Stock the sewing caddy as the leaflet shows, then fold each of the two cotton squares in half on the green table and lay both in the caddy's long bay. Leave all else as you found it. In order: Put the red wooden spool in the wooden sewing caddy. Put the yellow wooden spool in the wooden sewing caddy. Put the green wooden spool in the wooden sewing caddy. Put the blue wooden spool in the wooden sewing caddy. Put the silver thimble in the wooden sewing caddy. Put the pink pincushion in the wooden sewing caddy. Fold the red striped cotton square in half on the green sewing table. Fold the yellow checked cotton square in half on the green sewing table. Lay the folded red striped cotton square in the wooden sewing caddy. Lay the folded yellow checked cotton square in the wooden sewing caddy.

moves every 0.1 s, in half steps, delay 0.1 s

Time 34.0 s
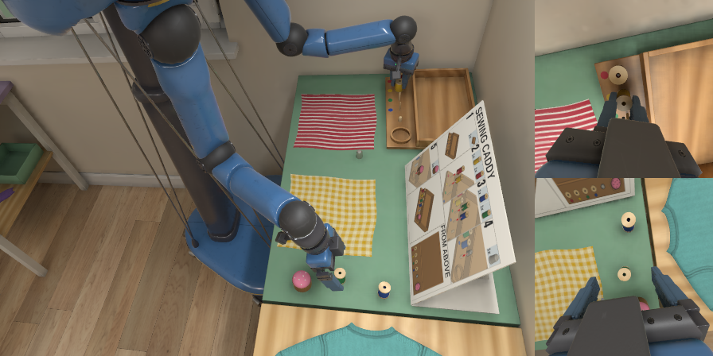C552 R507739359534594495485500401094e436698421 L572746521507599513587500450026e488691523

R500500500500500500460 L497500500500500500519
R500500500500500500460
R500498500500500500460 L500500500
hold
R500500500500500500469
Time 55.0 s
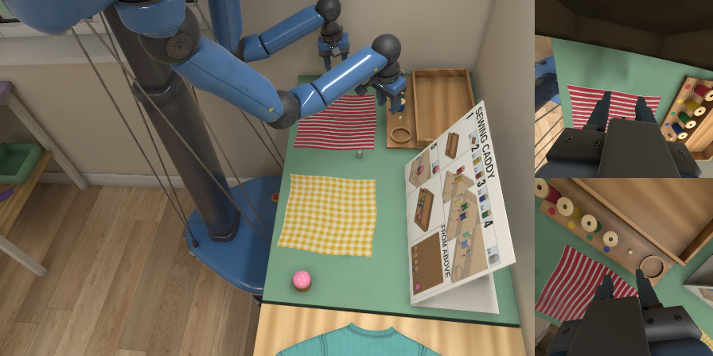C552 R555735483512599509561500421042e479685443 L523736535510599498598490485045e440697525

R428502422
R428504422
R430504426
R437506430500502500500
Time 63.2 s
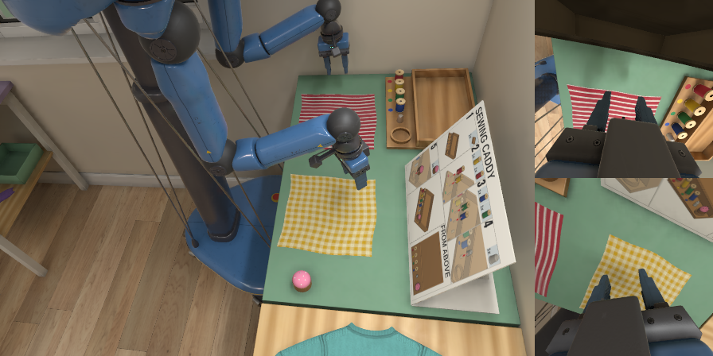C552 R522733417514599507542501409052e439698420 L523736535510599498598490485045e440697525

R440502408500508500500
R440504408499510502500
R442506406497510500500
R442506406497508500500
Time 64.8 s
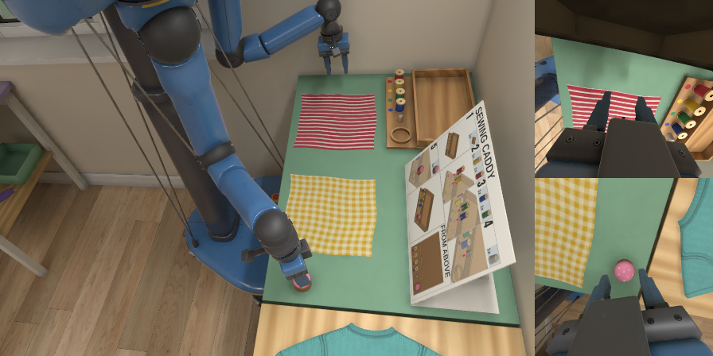C552 R484739358515599504525500403052e436698423 L523736535510599498598490485045e440697525

R495518497
R494520498500502500500
R496520499
R500520500
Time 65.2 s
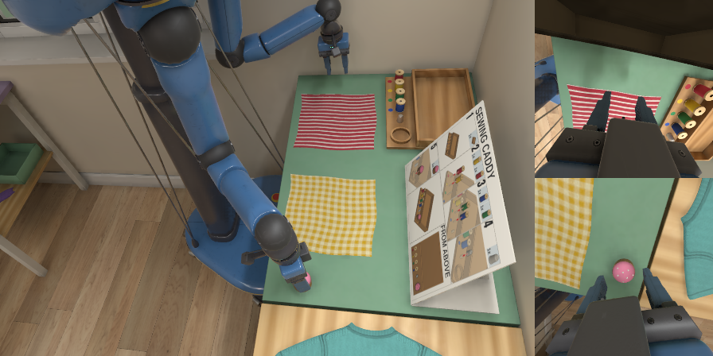C552 R483743357515599504524500403068e435698423 L523736535510599498598490485045e440697525

R500520500
R500520500
R500524500
R500526500
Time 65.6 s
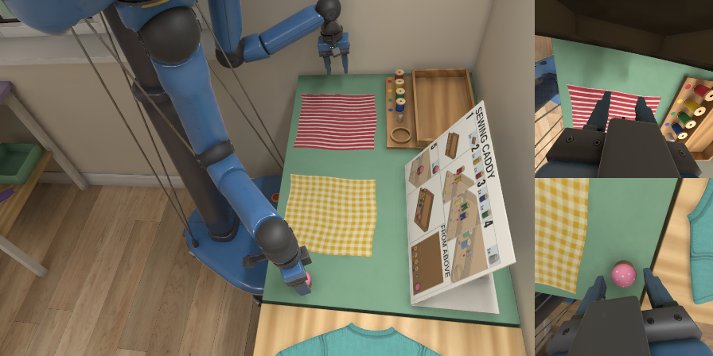C552 R483748357515599504524500403068e435698424 L523736535510599498598490485045e440697525

R500526500
R500516500
R500506500
hold
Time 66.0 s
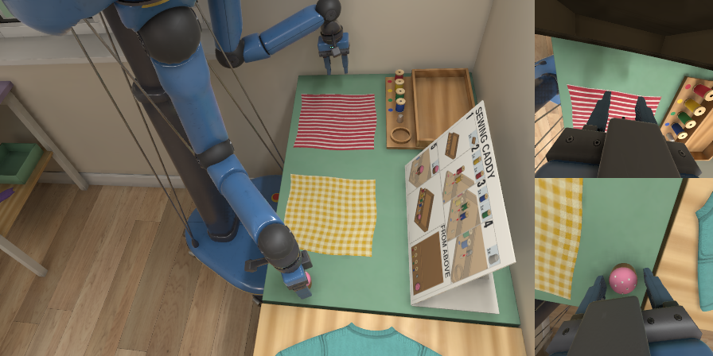C552 R483752357515599504524500403068e435698424 L523736535510599498598490485045e440697525

hold
R500498500499500502474
hold
R500500500500500500500
hold
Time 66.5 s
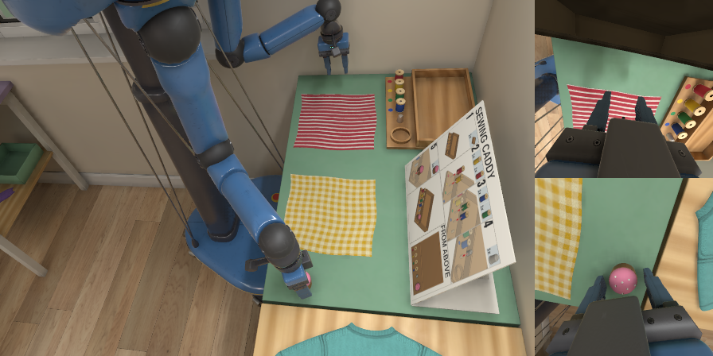C552 R483752357514599503524500403068e435698424 L523736535510599498598490485045e440697525

hold
hold
hold
hold
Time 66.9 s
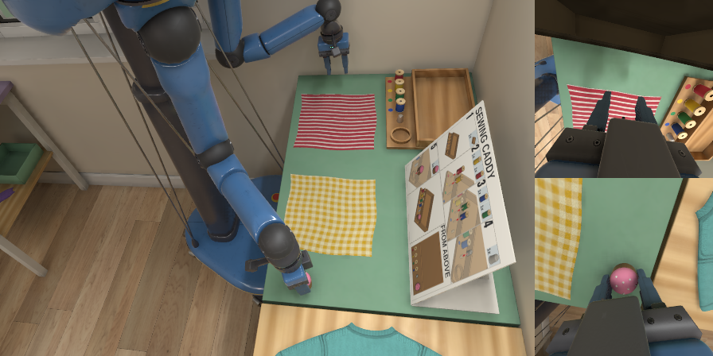C552 R483752357514599503524500403047e435698424 L523736535510599498598490485045e440697525

R499496502500500500493
R499476502500500500504
R504452505
R515432520500504500500
R528426540500510500500
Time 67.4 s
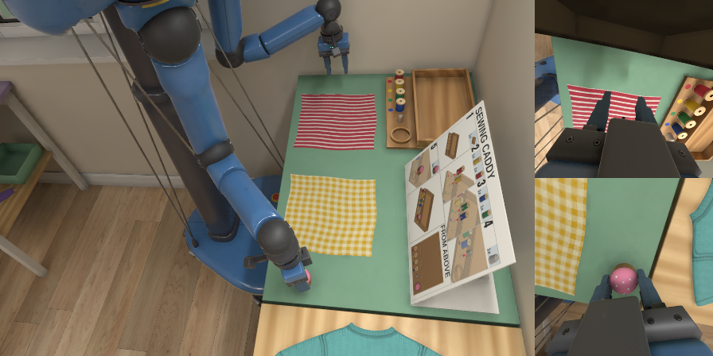C552 R483749357514599503524500403047e435698424 L523736535510599498598490485045e440697525

R545444561500518500500
R558468581501526498500
R565484588501528498500
R566492589501528498500
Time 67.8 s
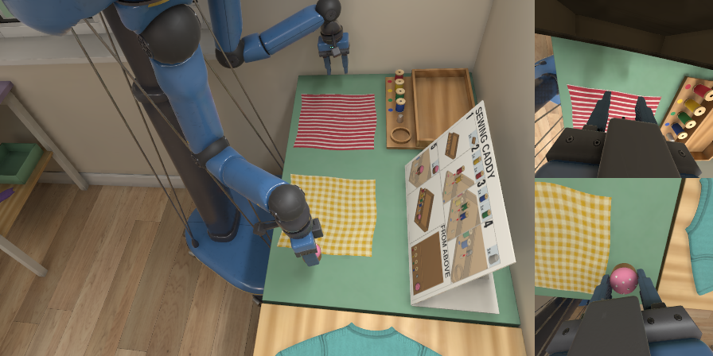C552 R491735368514599501514499401047e431698426 L523736535510599498598490485045e440697525

R566496589501528498500
R565496588503528500500
R566496589503528500500
R567498592501526498500
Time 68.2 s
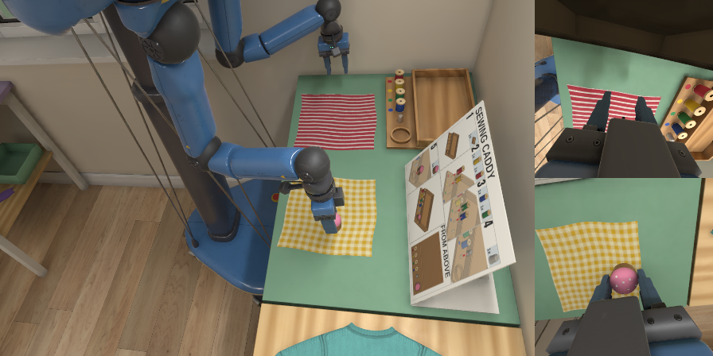C552 R507733390514599497489499401047e429698424 L523736535510599498598490485045e440697525

R565500591501526498500
R565500591501528498500
R565500591501528498500
R566502589503528500500
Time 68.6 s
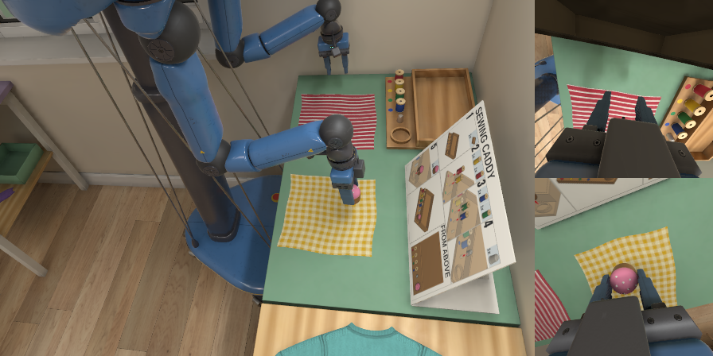C552 R521733410514599494469498405047e437698420 L523736535510599498598490485045e440697525

R566502589503528500500
R567502592501526498500
R567504592501526498500
R565504591501528498500
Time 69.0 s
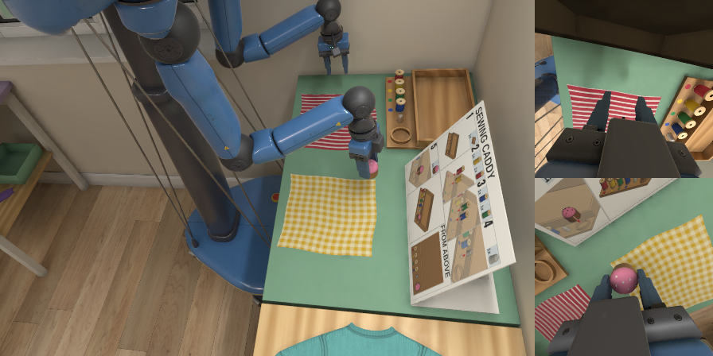C552 R533733427512599492452499412047e452697423 L523736535510599498598490485045e440697525

R564506590501528498500
R565506591500526500500
R566504589500526500500
R565506588501528498500
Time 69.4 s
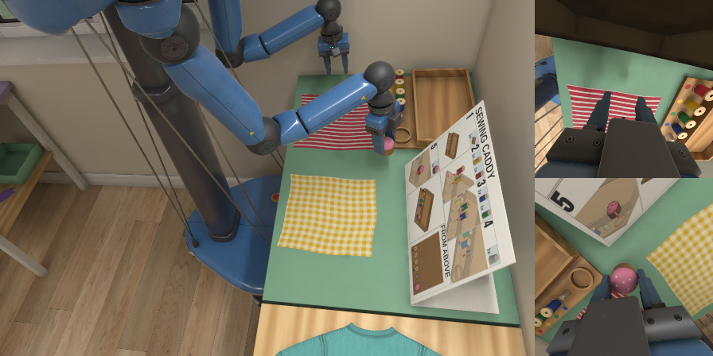C552 R549735449511599489433499426047e469692431 L523736535510599498598490485045e440697525

R558518584503526500500
R551530573503522500500
R533538546501514498500
R514540518
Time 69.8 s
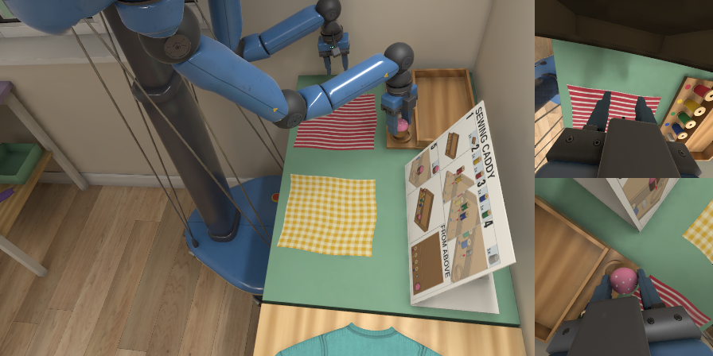C552 R561738466508599487421499439047e485681442 L523736535510599498598490485045e440697525

R503528502
hold
R498500499
hold
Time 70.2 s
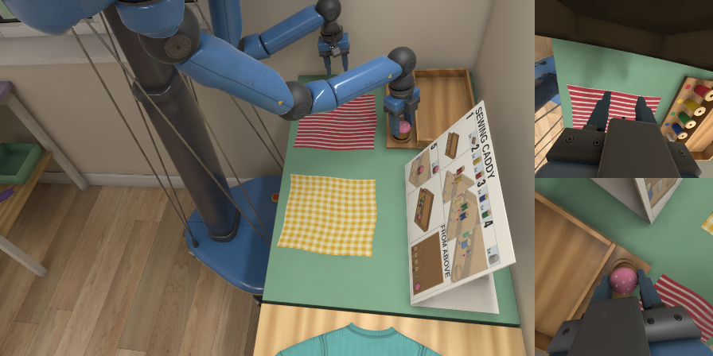C552 R564744470508599487418499442047e487679444 L523736535510599498598490485045e440697525

R500502500
R500508503
R499516504
R498518503
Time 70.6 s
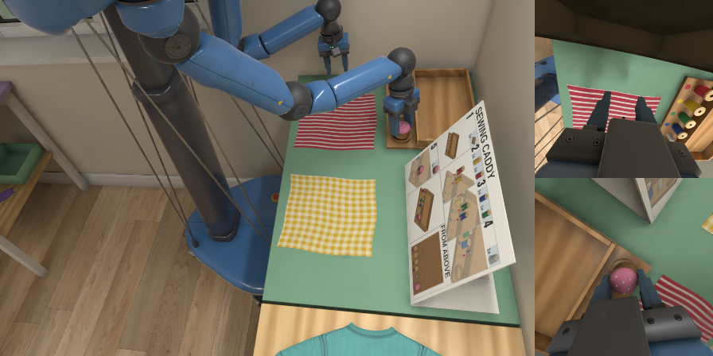C552 R564745470508599487418499442047e487679444 L523736535510599498598490485045e440697525

R497516500
R500510500
hold
hold
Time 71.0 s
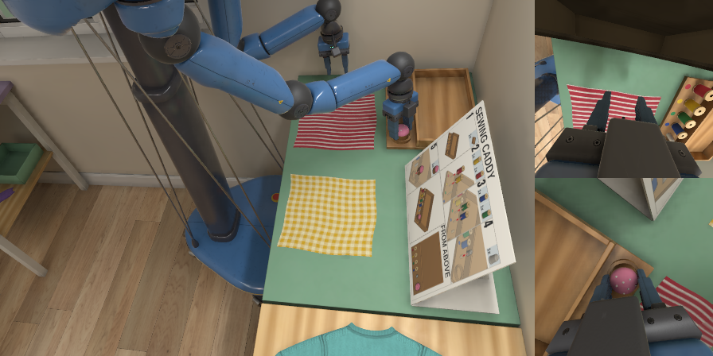C552 R564749470508599487418499442047e487679444 L523736535510599498598490485045e440697525

R500500500500500500510 L500500500500500500495
R500500500500500500508
hold
hold
hold
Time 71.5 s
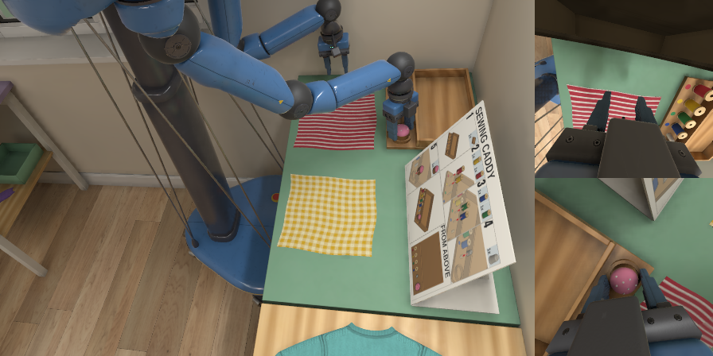C552 R564749470508599487418499442057e488679444 L523737535510599498598490485043e440697525

hold
R498496499
R498478499 L499498492
R497456500 L496500482
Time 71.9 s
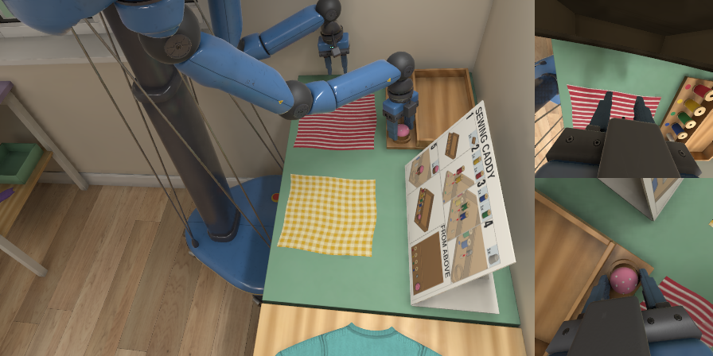C552 R564748470508599487418500442055e487679444 L523737535510599498598490485040e440697525

R484442501501506498500 L490520466500502503500
R464440499503512500500 L488540455
R442462498506522499500 L491544464500500503500
R428490498506532499500 L495538479
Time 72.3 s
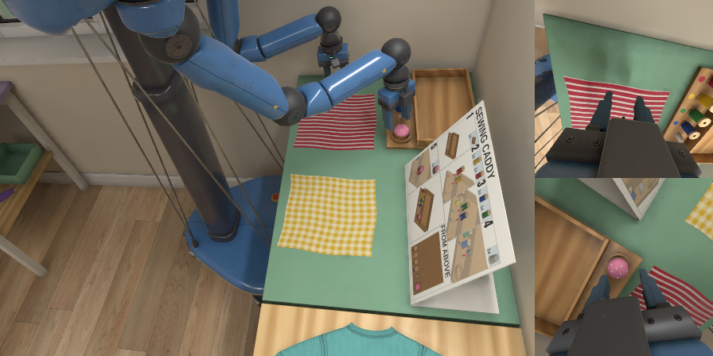C552 R559736470509599489415501448055e483682443 L521742527508600499598492484040e438697527

R418508498507536500500 L499522492
R415512498508538499500
R415514498508538499500
R415516498508536499500
